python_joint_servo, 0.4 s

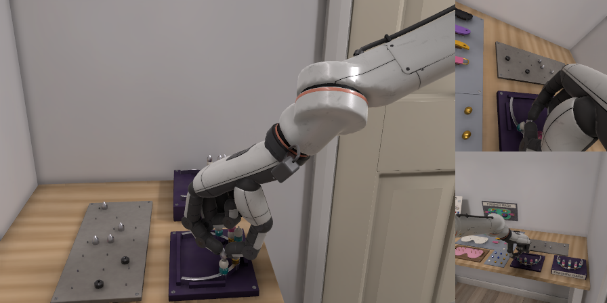R joints 17 -9 125 -45 42 44, 519 -196 46, 0 -1 -100, 65 -76 1, 0, tips 24 53 154, 26 79 157, 9 64 89, -14 60 80, -31 60 73. Torso joints 329. Base. Camera 737 351 440, -35 -87 -36, -93 37 1
arm.servo_j([0.291, -0.157, 2.179, -0.783, 0.733, 0.774])
arm.gripper.move(0.000)
arm.move_thumb(0.024, 0.053, 0.154)
arm.move_index(0.026, 0.079, 0.157)
arm.move_middle(0.009, 0.064, 0.089)
arm.move_ring(-0.014, 0.060, 0.080)
arm.move_little(-0.031, 0.060, 0.073)
torso.move(0.329)
base.move(0.000, 0.000, 0.000)

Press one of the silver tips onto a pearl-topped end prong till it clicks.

arm.servo_j([0.290, -0.153, 2.185, -0.789, 0.724, 0.787])
arm.move_thumb(0.025, 0.060, 0.151)
arm.move_index(0.027, 0.073, 0.153)
arm.move_ring(-0.015, 0.060, 0.080)
